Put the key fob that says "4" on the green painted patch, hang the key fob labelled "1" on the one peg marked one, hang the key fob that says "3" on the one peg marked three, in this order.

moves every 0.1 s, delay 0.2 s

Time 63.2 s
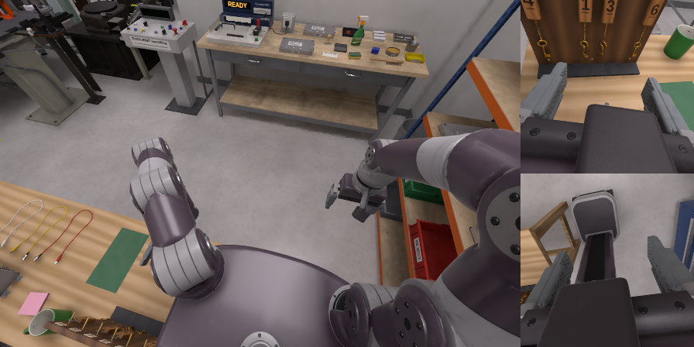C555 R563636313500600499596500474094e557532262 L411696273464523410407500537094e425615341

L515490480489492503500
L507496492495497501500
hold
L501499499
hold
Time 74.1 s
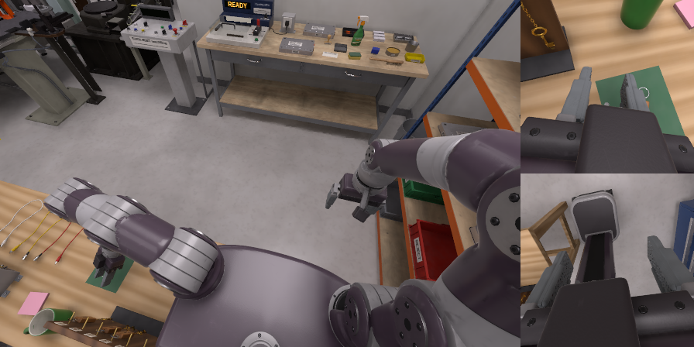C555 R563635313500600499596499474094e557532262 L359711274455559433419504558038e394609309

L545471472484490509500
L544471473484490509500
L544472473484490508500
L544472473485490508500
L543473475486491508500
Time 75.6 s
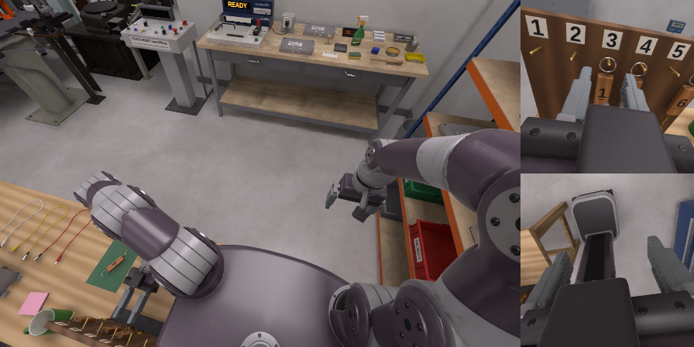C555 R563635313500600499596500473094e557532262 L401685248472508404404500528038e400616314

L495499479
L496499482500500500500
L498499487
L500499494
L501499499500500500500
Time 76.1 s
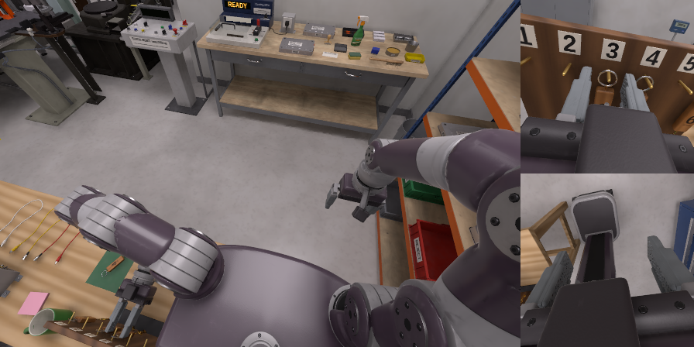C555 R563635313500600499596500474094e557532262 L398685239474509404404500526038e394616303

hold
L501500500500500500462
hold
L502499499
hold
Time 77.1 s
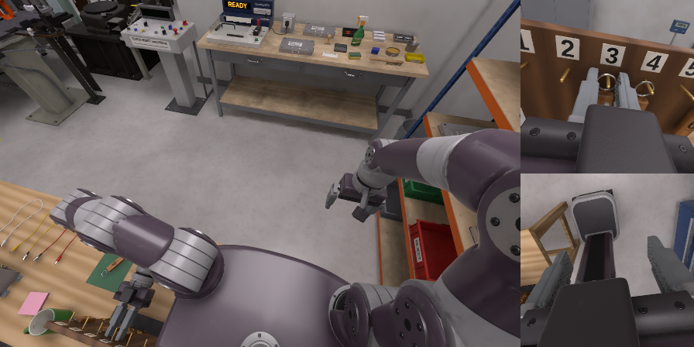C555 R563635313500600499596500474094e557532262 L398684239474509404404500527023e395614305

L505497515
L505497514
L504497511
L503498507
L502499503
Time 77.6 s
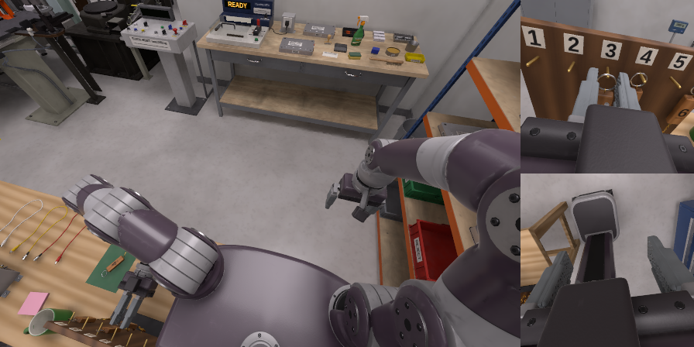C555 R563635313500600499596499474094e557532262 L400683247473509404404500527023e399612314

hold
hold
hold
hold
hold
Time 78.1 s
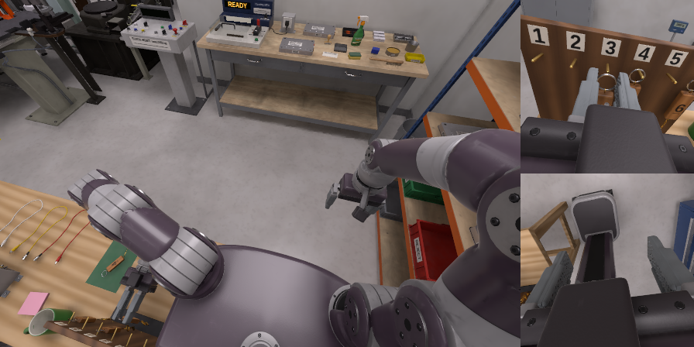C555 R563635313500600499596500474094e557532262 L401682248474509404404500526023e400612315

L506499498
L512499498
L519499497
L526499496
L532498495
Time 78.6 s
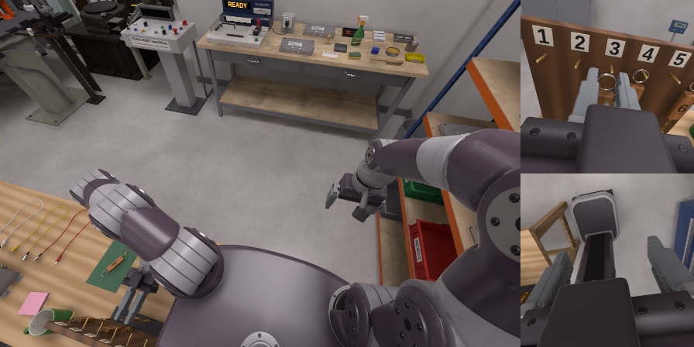C555 R563635313500600499596500474094e557532262 L404682248473509404404500527023e402614317

L535498495
L532499495500499501500
L526499493
L517499489
L509500485
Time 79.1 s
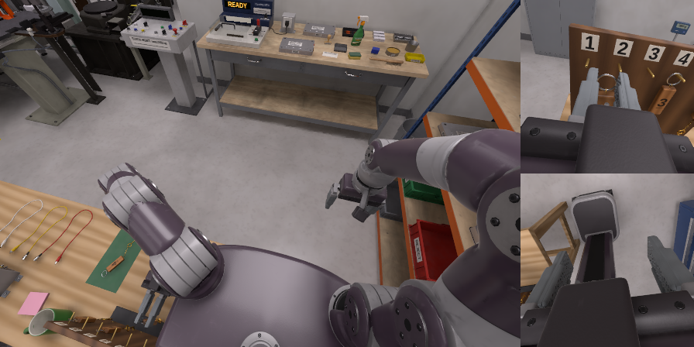C555 R563635313500600499596499474094e556532262 L421682245473509404404500527023e412620326

L501500482500500500500
L497501480e477508472
L496502481e477508470
Re500499501 L496503483e480508470
L497504488
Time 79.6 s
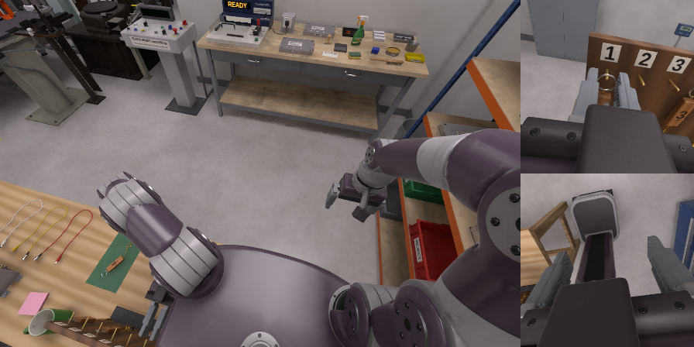C555 R563635313500600499596500473094e557532261 L422682237474509404403500526023e404623315

L499505492
hold
L501500499
hold
hold
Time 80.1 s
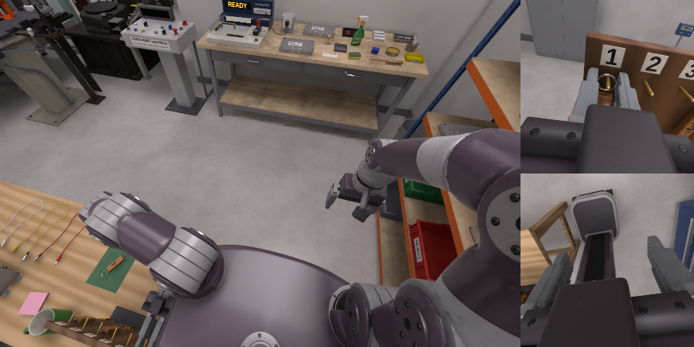C555 R563635313500600499596500473094e557532262 L421685232474508404404499526023e400626307

hold
hold
hold
L501500500500500500515
hold
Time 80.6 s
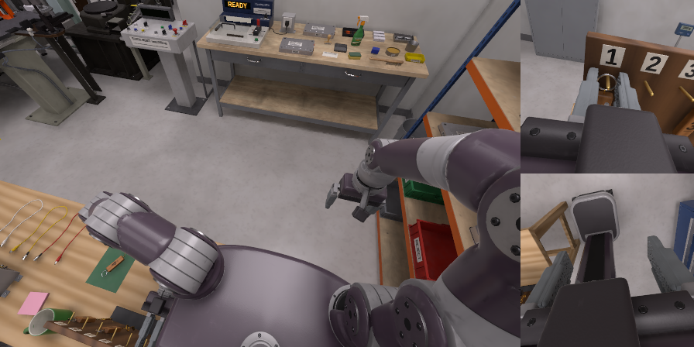C555 R563635313500600499596500474094e557532262 L421685232474508404404499526023e400626307

hold
hold
L502499502
L503499507
L504499514
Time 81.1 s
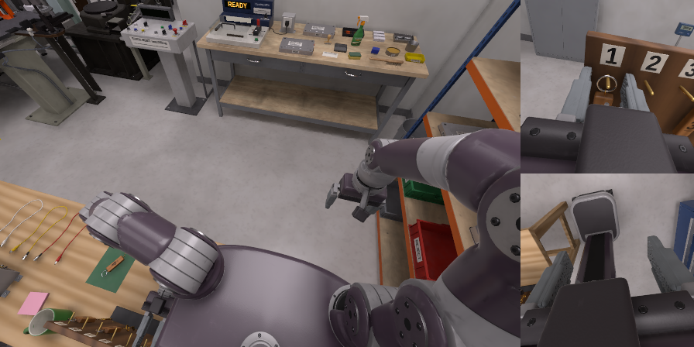C555 R563635313500600499596500474094e557532262 L421685232474508404404500526038e401626308

L506499523
L504499526
L496499523
L485500517
L472501511
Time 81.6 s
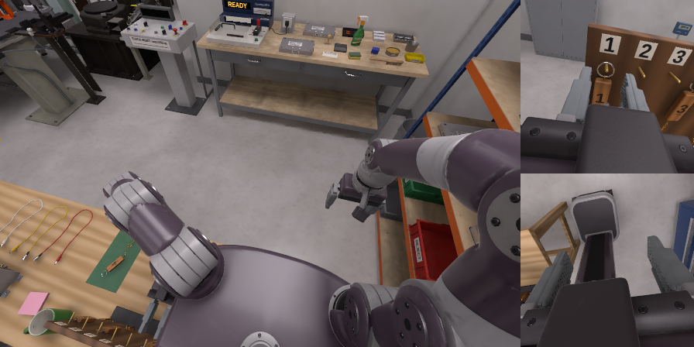C555 R563635313500600499596499474094e556532262 L422685243473508404404500527038e412623325

L462501508
L456500508500500499500
L455500508
L459500508
L466500508
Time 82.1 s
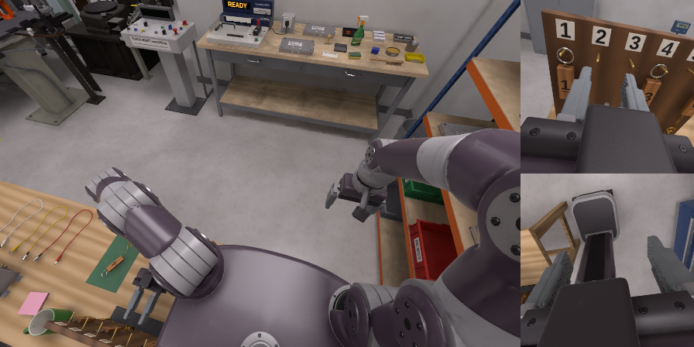C555 R563635313500600499596500473094e557532262 L404685249474509404403500526038e401615317

L476500506
L485499503
hold
L499499500
hold
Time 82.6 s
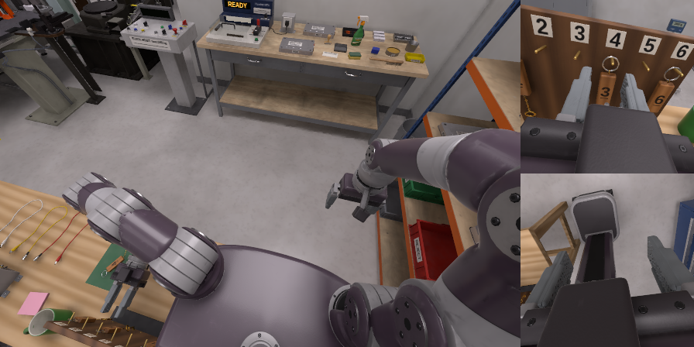C555 R563635313500600499596500473094e557532262 L389685252474509404404500526038e397613313

hold
L499500493
L497500486
L496499480
L496499478
L497499482
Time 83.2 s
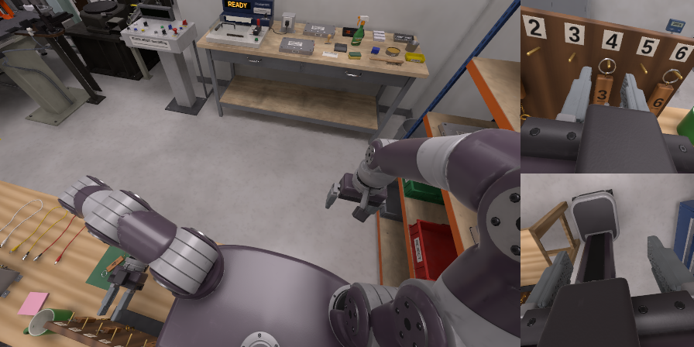C555 R563635313500600499596500474094e557532262 L388685247474509404404500527038e395613307

L498499488
L500499494
hold
L501499500
L501499500500500500462
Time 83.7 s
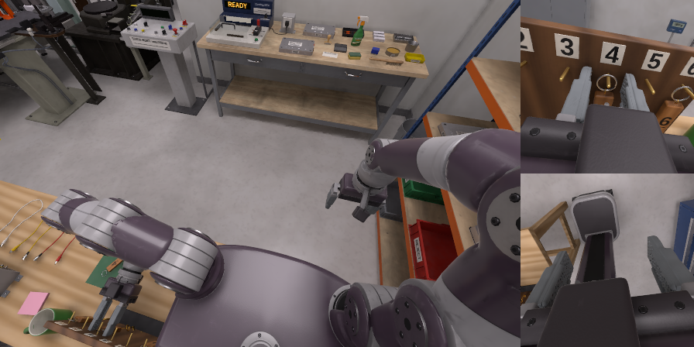C555 R563635313500600499596500473094e557532262 L386685241473509404404500527038e392613301

hold
hold
hold
hold
L501496501
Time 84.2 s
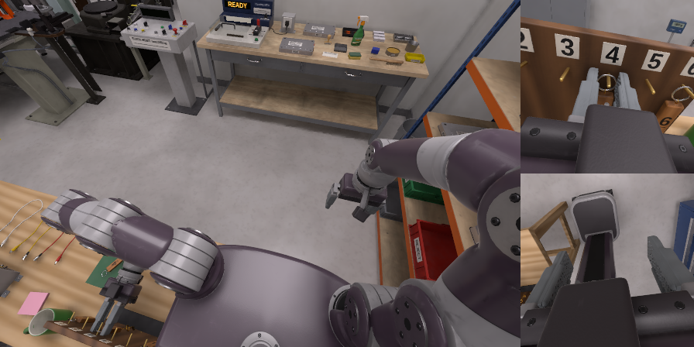C555 R563635313500600499596500474094e557532262 L386685241473509404404500527023e392613301

L502494504
L503494508
L504496512
L505497515
L505497516
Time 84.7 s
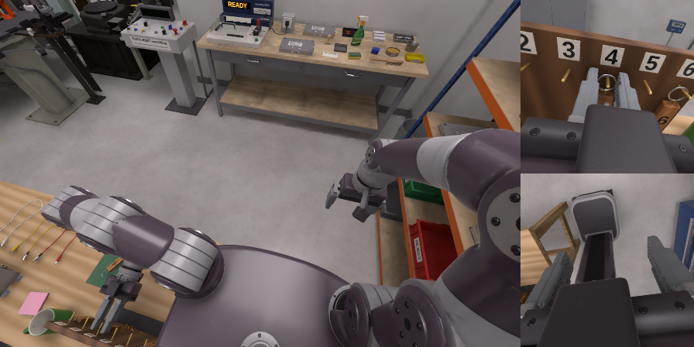C555 R563635313500600499596500474094e557532262 L387683245473509404404500527023e394611305

L505497513
L504498510
hold
L501499501
hold
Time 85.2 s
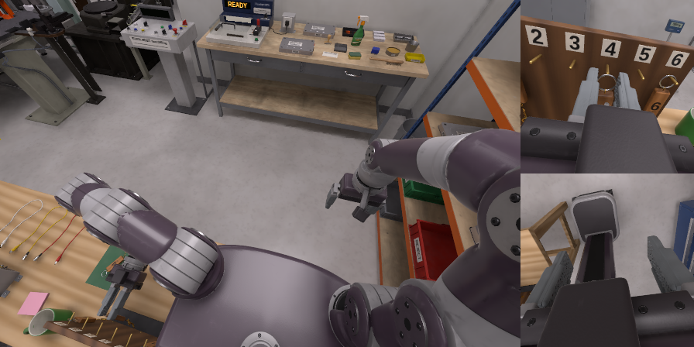C555 R563635313500600499596500474094e557532262 L389682251473509404404500527023e397610312

hold
hold
hold
hold
L506499499
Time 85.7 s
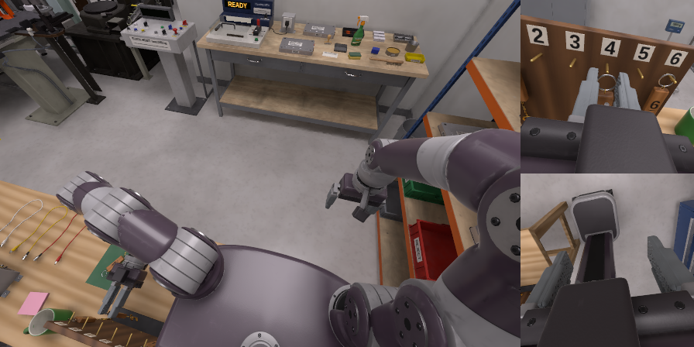C555 R563635313500600499596500474094e557532262 L389682251473509404404500527023e397610312

L511499499
L517498499
L521498499
L521499499
L518499496
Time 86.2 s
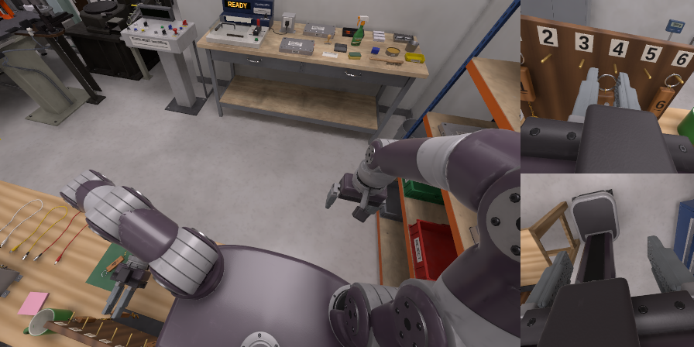C555 R563635313500600499596500474094e557532262 L396682251473509404404500527023e399611315

L511499491
L504500486501500501500
L499500482
L497501481500500500500
L497502482
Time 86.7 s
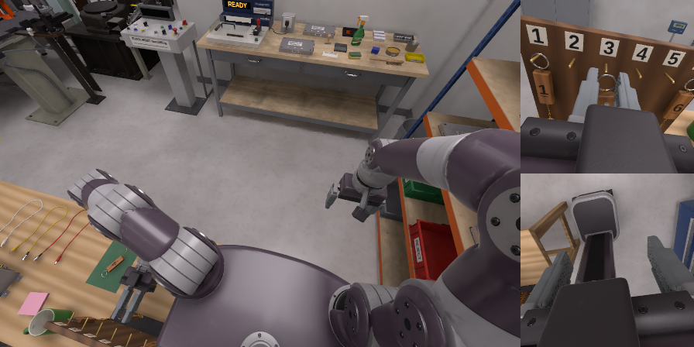C555 R563635313500600499596500474094e557532262 L400682247473509404404499527023e398612312

L497502485
L498503489
L499504493
L500503497
hold
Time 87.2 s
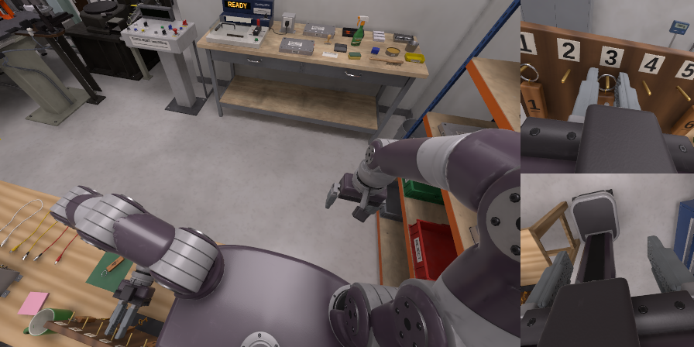C555 R563635313500600499596500473094e557532262 L398684239474509404404500526023e394615303

hold
hold
hold
hold
hold
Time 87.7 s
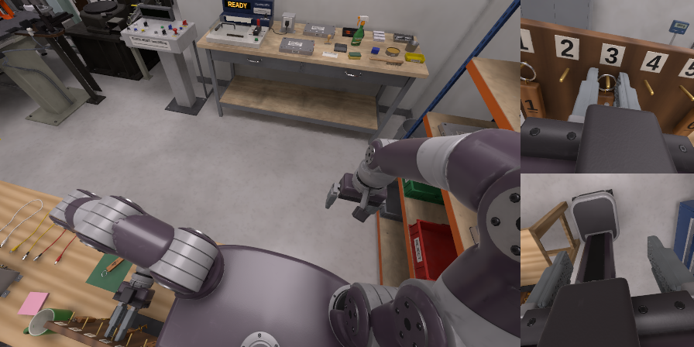C555 R563635313500600499596500474094e557532262 L398685238473509404404500527023e394615303

hold
L502499500
hold
L501499500500500500515
hold
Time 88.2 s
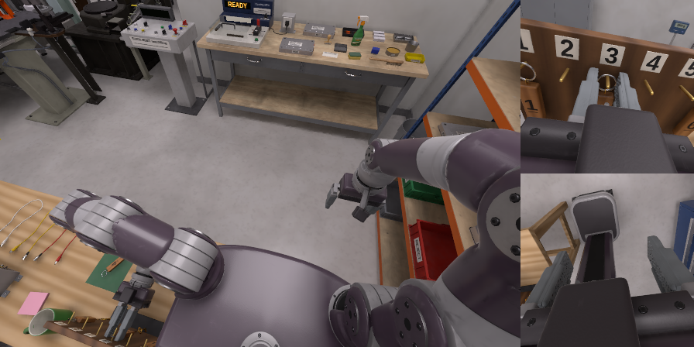C555 R563635313500600499596500474094e557532262 L398685238473509404404500527023e394615303

hold
L503499503
L505499509500500500505
L506500519
L508501528500500501525
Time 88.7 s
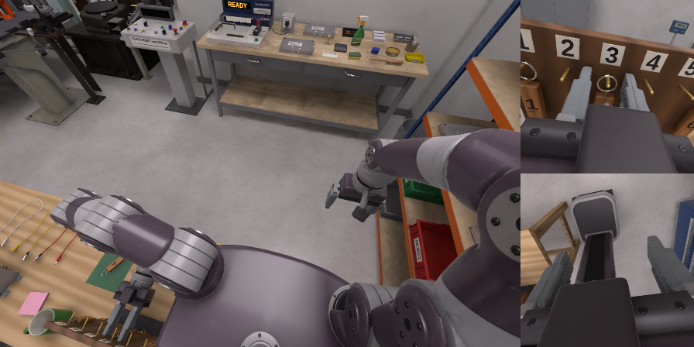C555 R563635313500600499596500474094e557532262 L399685241473509404404500527043e396615306

L511504536
L512506541500499500518
L512506539
L511505533500499500507
L508504524
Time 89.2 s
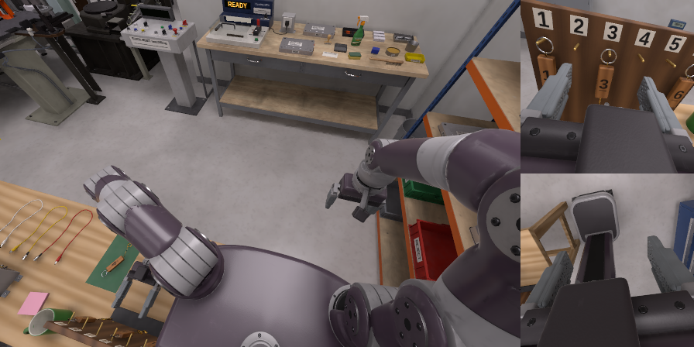C555 R563635313500600499596499474094e557532262 L404687260473509404404500527087e409616326

L505503515
L503501507
L501500502
hold
hold
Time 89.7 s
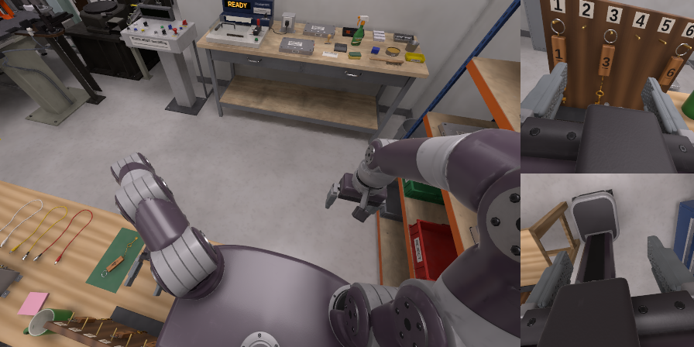C555 R563635313500600499596500474094e556532262 L406689268474509404404500526093e415617333

hold
hold
hold
hold
hold
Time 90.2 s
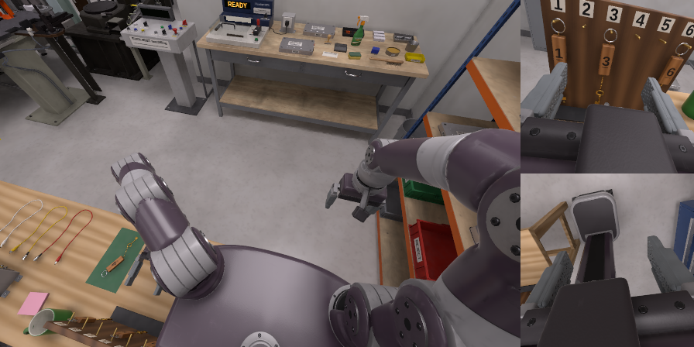C555 R563635313500600499596500474094e557532262 L406689268474509404404500526093e415617333

hold
hold
hold
hold
hold
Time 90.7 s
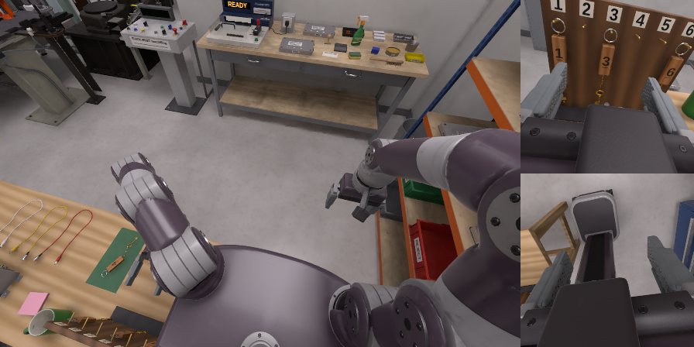C555 R563635313500600499596500474094e557532262 L406689268474509404404500526093e415617333

hold
hold
hold
hold
hold
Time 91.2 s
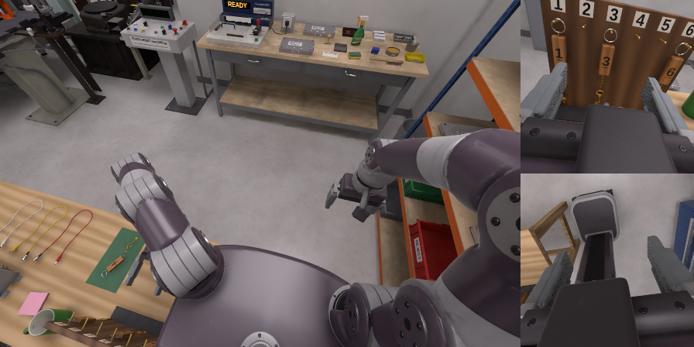C555 R563635313500600499596500474094e557532262 L406689268474509404404500526093e415617333

done
